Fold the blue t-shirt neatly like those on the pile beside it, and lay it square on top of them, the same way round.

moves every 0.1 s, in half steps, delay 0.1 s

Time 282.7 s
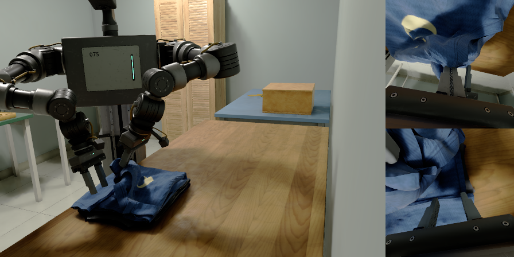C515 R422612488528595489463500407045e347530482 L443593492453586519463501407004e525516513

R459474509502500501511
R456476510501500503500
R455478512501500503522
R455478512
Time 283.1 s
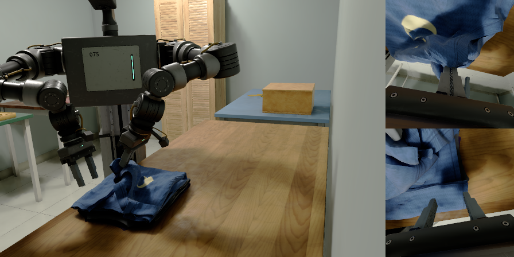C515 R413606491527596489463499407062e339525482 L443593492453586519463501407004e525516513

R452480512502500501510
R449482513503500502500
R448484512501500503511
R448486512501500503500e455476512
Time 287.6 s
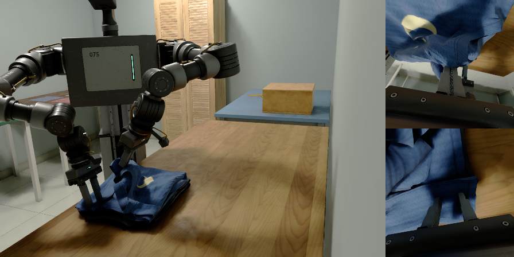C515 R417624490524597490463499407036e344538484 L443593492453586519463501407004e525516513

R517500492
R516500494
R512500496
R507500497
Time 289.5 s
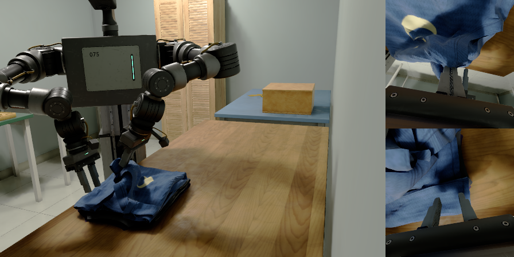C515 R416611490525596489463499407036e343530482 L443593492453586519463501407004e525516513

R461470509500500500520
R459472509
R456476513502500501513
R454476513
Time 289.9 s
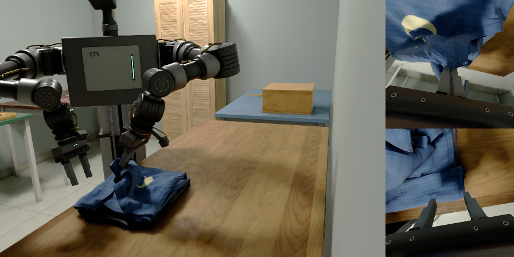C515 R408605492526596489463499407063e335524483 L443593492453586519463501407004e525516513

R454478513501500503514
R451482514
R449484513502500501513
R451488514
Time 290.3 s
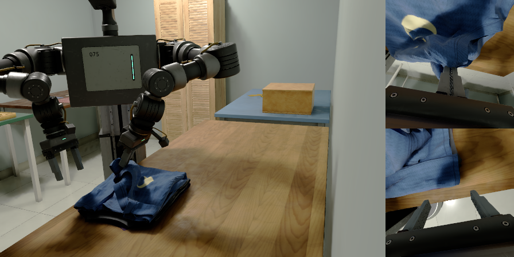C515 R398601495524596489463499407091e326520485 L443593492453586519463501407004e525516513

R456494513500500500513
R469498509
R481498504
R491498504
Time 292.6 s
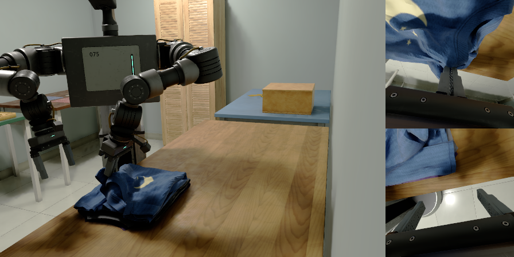C515 R389599497524596490463499407110e315519489 L430601491462591516463501407004e510519507

L474516500496500495500
L477516499496500495500
L477516499499500494500
L477518499499500494500e464500494
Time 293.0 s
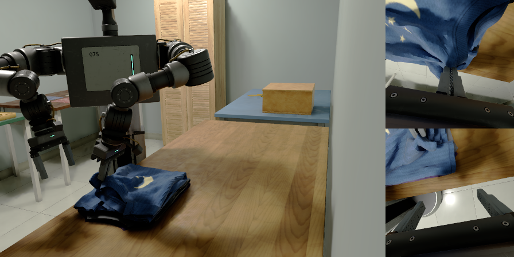C515 R389599497524596490463499407110e315519489 L425604491465593514463500407004e503520505

L478518501497500493500
L479518499
L479520499498500496500
L481520500499500494500
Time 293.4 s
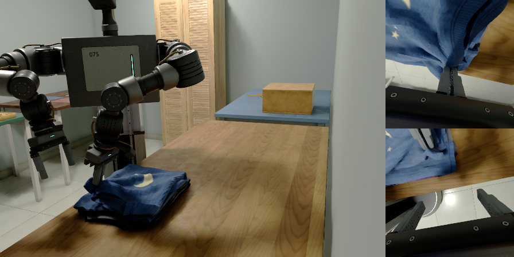C515 R389599497524596490463499407110e315519489 L420608491469594513463501407004e496521504

L481522500497500493500
L481522500497500493500
L482522498496500495500
L487520499498500496500
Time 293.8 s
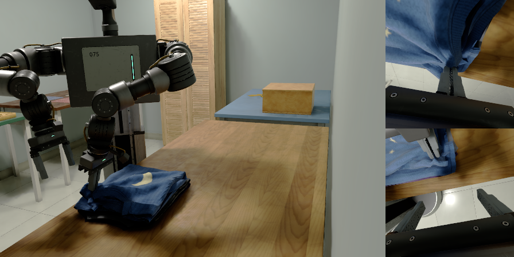C515 R389599497524596490463499407110e315519489 L416613491473596511463501407004e489523504

L488520500498500496500
L490518501
L493514500499500497500
L496508500
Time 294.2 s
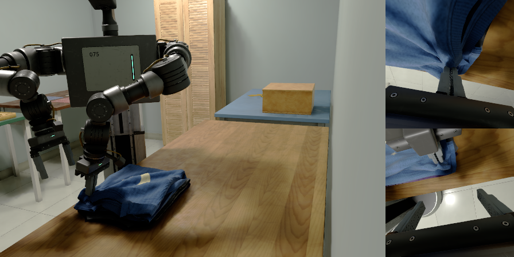C515 R389599497524596490463499407110e315519489 L414617491475596510463500407004e484525504

L498504499
L498502499
hold
hold
hold
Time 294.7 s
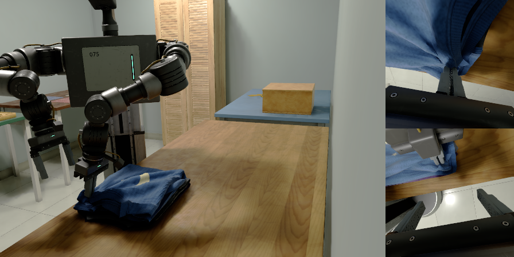C515 R389599497524596490463499407110e315519489 L413618491476597510463501407004e482526504

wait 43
L500506500
L500510500
L500514500
L498518499
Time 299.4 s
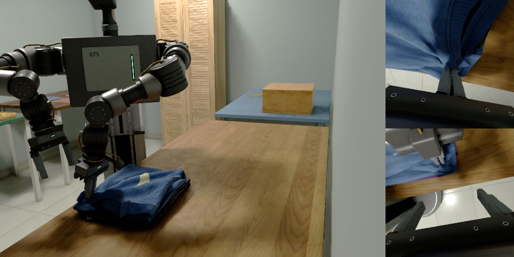C515 R389599497524596490463499407110e315519489 L413619491476597510463501407004e482527504

L498520499
L498520499
L498516499498500499500
L498512499498500499510
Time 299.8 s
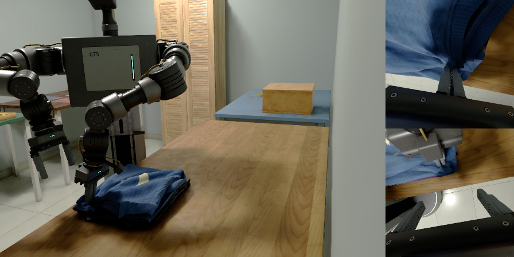C515 R389599497524596490463499407110e315519489 L413623490476597510463501407004e481529504

L498508496
L497506493500498500518
L496504491
L496502491500500500509
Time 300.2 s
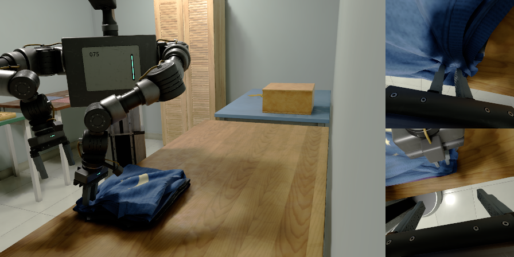C515 R389599497524596490463499407110e315519489 L412624489477597509464500407021e480530505

L496500491
L498500492500500500506
L497502493
L499502494
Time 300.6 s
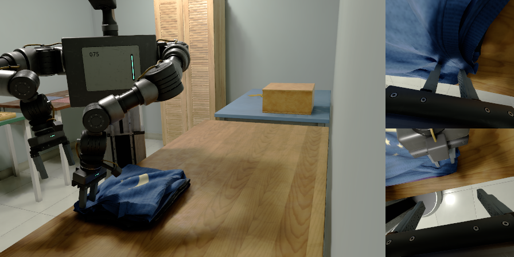C515 R389599497524596490463499407110e315519489 L412624488477597510463500407036e478530505

L499502497
hold
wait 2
L500496500
L500492500
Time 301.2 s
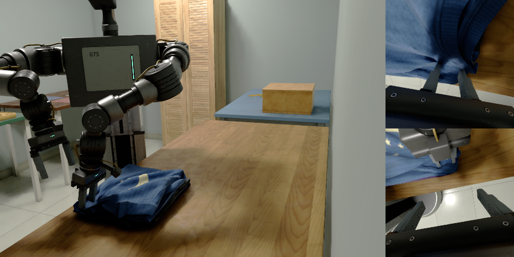C515 R389599497524596490463499407110e315519489 L411624487477597510463500407036e478530505

L501482498
L504474498
L507462497
L509456496
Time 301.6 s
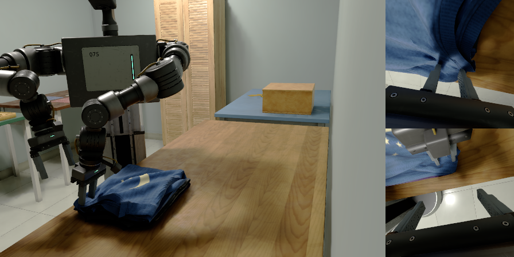C515 R389599497524596490463499407110e315519489 L412620487476597509463500407036e479528504

L515452495e516462494
L520452494e520458494
L531454496499500497500
L537456497499500494506
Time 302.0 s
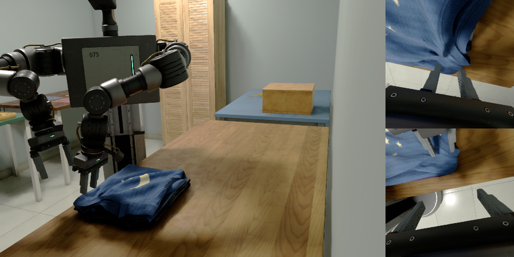C515 R389599497524596490463499407110e315519489 L415610486477597509463500407036e483520503

L546458498
L548462499498500496512
L552466500499500494500
L552466500499500494508
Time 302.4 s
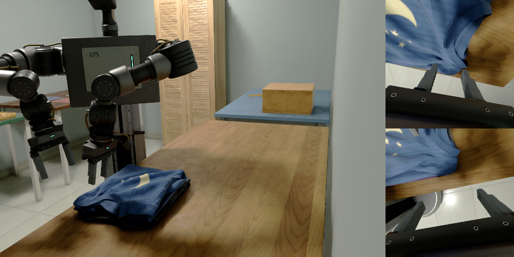C515 R389599497524596490463499407110e315519489 L425601485480598508464500407049e490513503

L552470500
L550472499500502496508
L552474500499502494500
L552476500499500494507
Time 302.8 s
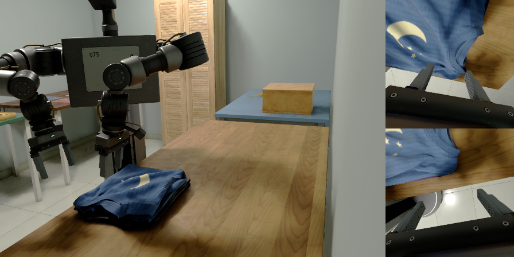C515 R389599497524596490463499407110e315519489 L436595485483598507463501407065e499507505

L552478500498500496500
L550476499498500496508
L555478499499500494500
L557480500499500494507e538474515
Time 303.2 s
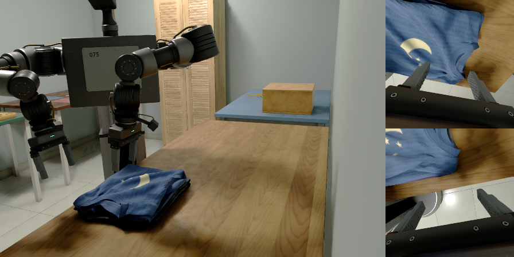C515 R389599497524596490463499407110e315519489 L447590485486599505463500407080e507503507

L557482500e537474516
L558482499498500496508
L555486499499500494500
L550488499500500496507
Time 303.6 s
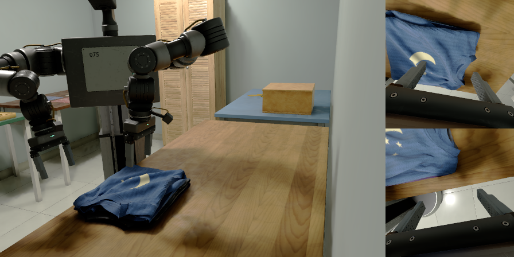C515 R389599497524596490463499407110e315519489 L459586484489599504463500407095e515498510

L542492501499500497500
L535494501499500497508
L523496501
L514498500
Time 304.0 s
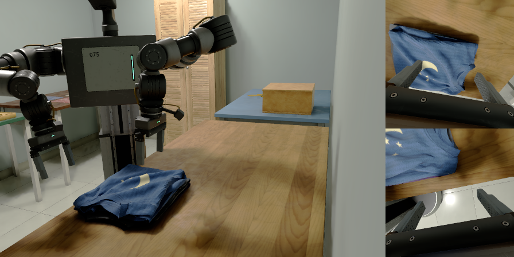C515 R389599497524596490463499407110e315519489 L467585484491600504463500407110e521496513

hold
hold
L500500500
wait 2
R505500503 L499502502
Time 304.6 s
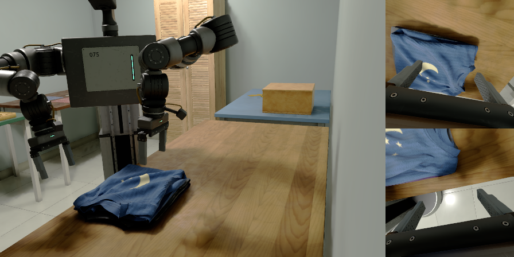C515 R389599497524596490463499407110e315519489 L468585484492600504463501407110e522496513

R512500507 L497504501
R522500514 L494510501
R532500520502500501497e552488481 L492514502501500503497
R542502527e570476476 L489520502501500506500
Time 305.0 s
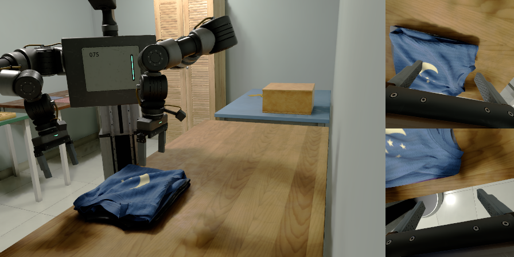C515 R392599499524596490463500407110e319519487 L467586484491600504463501407110e522496513

R551502532e583476474 L489524502
R556504535e589488476 L488528504501500506500
R555506537 L486530503501500506500
R554506534 L485528502501500506500
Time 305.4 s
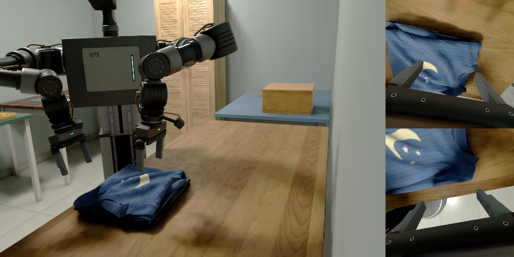C515 R403600506524597490463500407107e335515482 L465591485488599505463500407107e522501512

R551506532500500500497e592480489 L486528503501500506497
R549510531e589480495 L488530504501500506500
R547510527 L489532502501500506500
R544512528500498500500 L489532502501500506500
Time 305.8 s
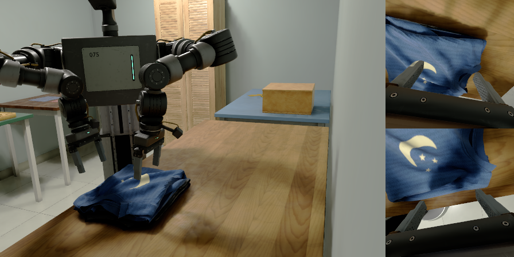C515 R414602512524597490463500407104e354513480 L462598486484599506463500407104e522506511

R540512523 L489530502502500504500
R538512522 L492530502502500504500
R537514521500500500497 L492530502503500507497
R534516517 L493530503503498507500
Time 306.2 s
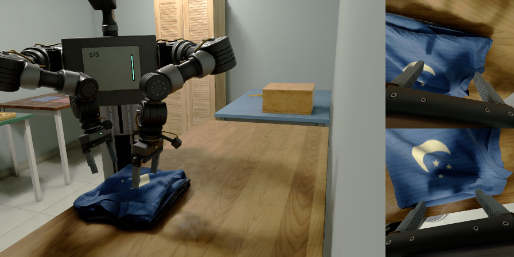C515 R422604517524597490463500407104e368515480 L460604486481598508463500407104e521512511

R531516515 L495532504501498506497
R526518512 L496532500500500504500
R525518509 L496530500501500503500
R522522507 L497530501e494516498
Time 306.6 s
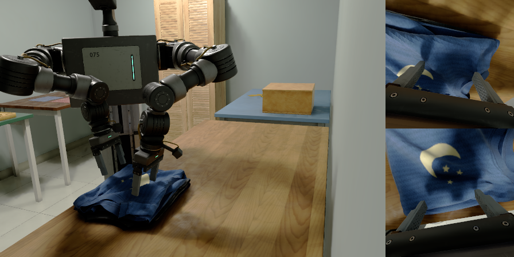C515 R429608520524597490463499407101e376519482 L459611486477597509463500407100e522518511

R520526506500500500497 L499532502e492514497
R518534505 L499532502500500500497
R516542505 L497528501
R511540502 L497524501
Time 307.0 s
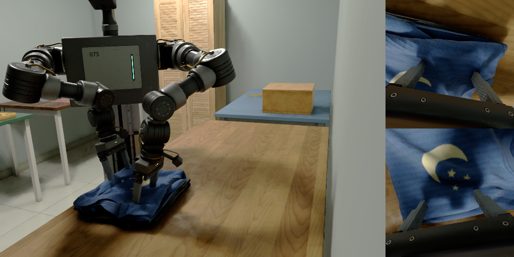C515 R433614521523597490463499407098e380525483 L459617486477597509464500407097e520521511

R506534502 L499520502500500500497
R504522500500500500497 L499512502
R503514499 L500508500
hold
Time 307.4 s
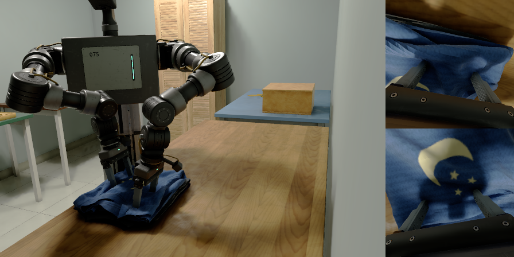C515 R434621521523597490463499407095e380532485 L458621487477597510464500407094e519524511

L500502500
hold
L500500500499500502503
L500500500
L500500500500500500500
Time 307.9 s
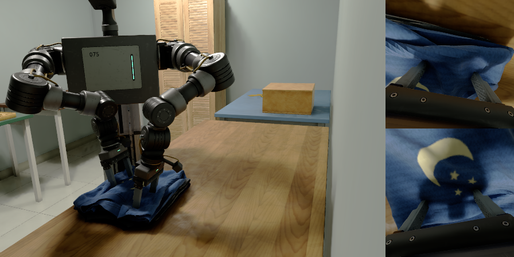C515 R434621521523597490463499407095e380532485 L459621487476597509464500407097e520525511

L500500500500500500497
hold
hold
hold
hold
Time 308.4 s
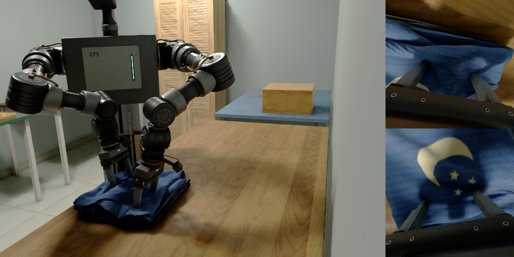C515 R434621521523597490463499407095e380532485 L459621487476597509463500407094e520525511

hold
R499502502
R498502503 L501502498500500500503
R497500505 L505502496
R494500506 L507500493
R494500506 L507500493
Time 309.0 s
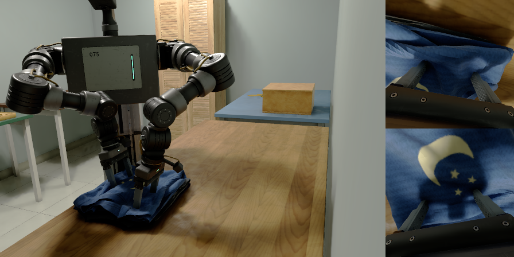C515 R434621521523597490463499407095e380532485 L459621486476597509463500407096e520525511

R494502506 L507502493500500500497
R494502506 L509502494
R493502507501500498500 L509500494500500500509
R493500507 L507500493
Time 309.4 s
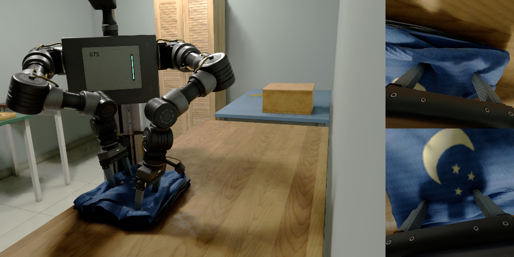C515 R433621522523597490463499407095e380533485 L460622485476597510464500407094e520525511

R493500507 L507502493
R494500506e506494502 L506502494500502500500
hold
L504500498
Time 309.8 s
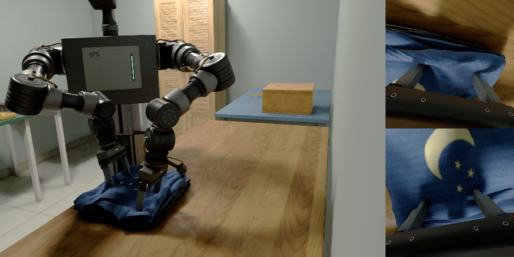C515 R431621524524597490463500407095e380533485 L462622483476597510463500407096e520525511

hold
R497502501
hold
hold
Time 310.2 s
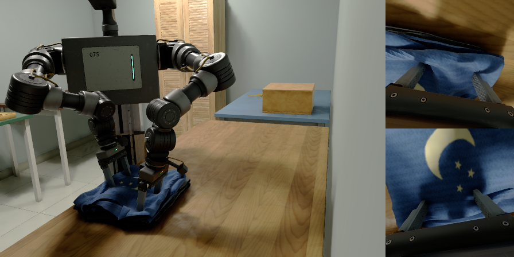C515 R431621524524597490463500407095e380532485 L462622483476596510463501407096e520525511

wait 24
R500496500 L500498500
R499490502 L501494498
R497482501 L501488498
R494476501 L503482499
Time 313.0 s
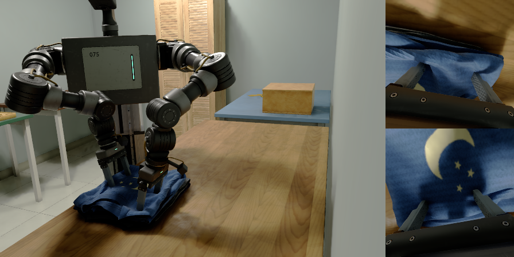C515 R431621524524597490463500407095e380532485 L462621483476597510463500407096e520524511

R493468500499502502500 L504476498
R491462499 L505470496
R489460498 L504466498
R484462495 L506466499499500497500
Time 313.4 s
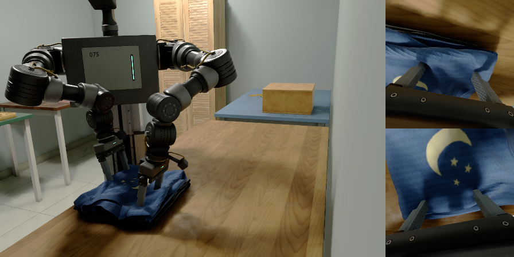C515 R430614524524597490463499407095e381525484 L463616483476597510463500407096e522521511

R478464486 L507466497
R471468482500500500504 L507466497499500494504
R467470477 L507466497
R464472475500500500505 L507464500499500494506
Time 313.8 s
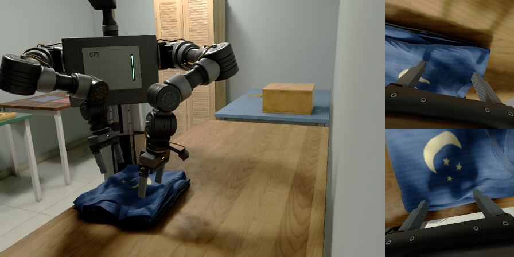C515 R425607522524597490463499407095e377518482 L464609482478597509463500407096e523516511

R462476474 L511466502499500494500
R461478475 L511466502497500493500
R463482476 L512466503e508468505
R465484478500500500505 L514466504498500496504e506466506
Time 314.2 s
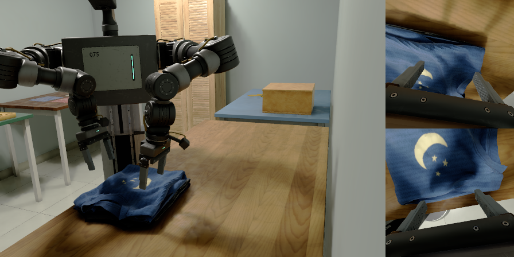C515 R418601516524597490463499407100e365513480 L466602482482598508463500407102e523510512

R463484476 L516466505499500494500
R462484478 L513466506499500494500
R460486477 L513466506499500494500
R460488477500500500504 L514468509499500494503
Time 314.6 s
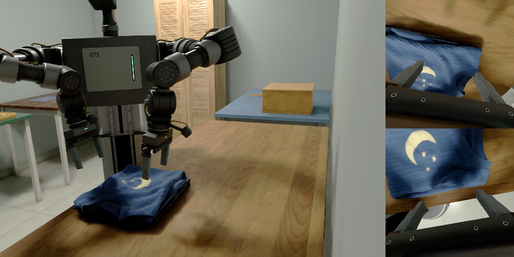C515 R410598512524597490463499407105e351510480 L469595483485599506463500407106e525504513

R457488478e435482509 L516466508499500494500
R459488479e434488510 L516468508498500496500
R460490477e438494513 L516468508498500496500
R461494480e441498515 L515472510499500494500
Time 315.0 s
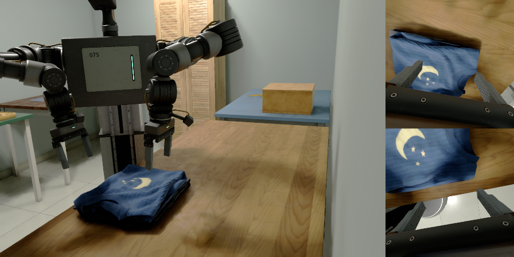C515 R401595507524597490463499407109e337507482 L472588484489599505463500407109e527498515

R466498483 L512476507499500494500
R474500486 L510482506
R483498489 L507486504
R490500494 L505492503
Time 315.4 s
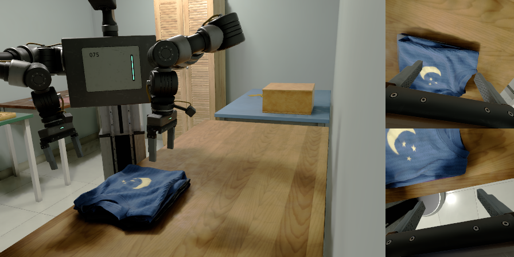C515 R394594503524597490463500407109e326508485 L475583486492600503463500407109e528494517

hold
R498500499
L500500500
hold
hold
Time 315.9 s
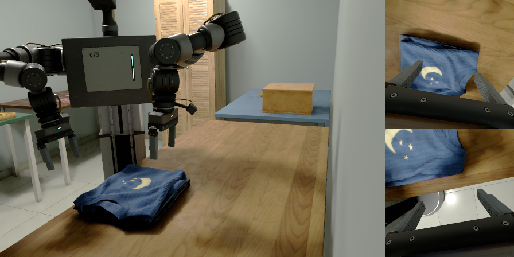C515 R392594502524597490463500407109e324508486 L476582486492600504463500407109e529493517

L500500500498500499500
hold
hold
hold
hold
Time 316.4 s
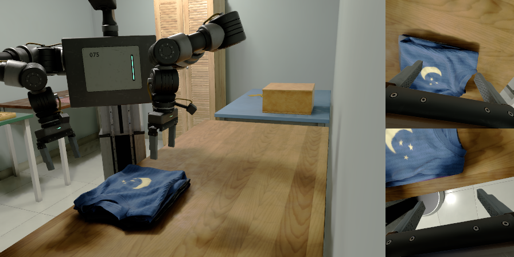C515 R392594502524597490463499407109e324508486 L476582486492600503463500407109e529493517

hold
hold
hold
hold
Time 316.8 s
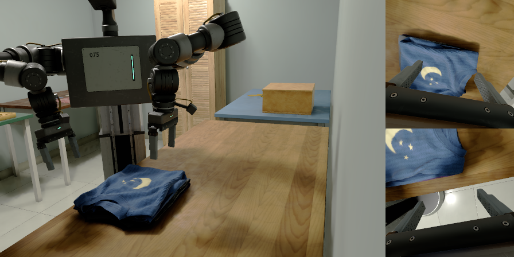C515 R392594502524597490463499407109e324508485 L476582486492600503463500407109e529493517

hold
hold
hold
hold
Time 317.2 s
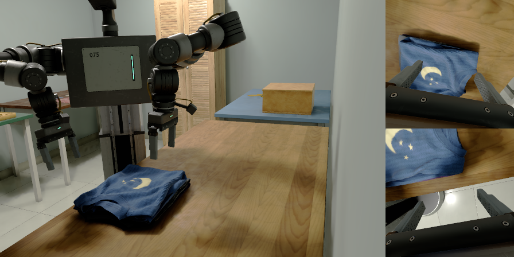C515 R392594502524597490463499407109e324508485 L476582486492600503463500407109e529493517

done
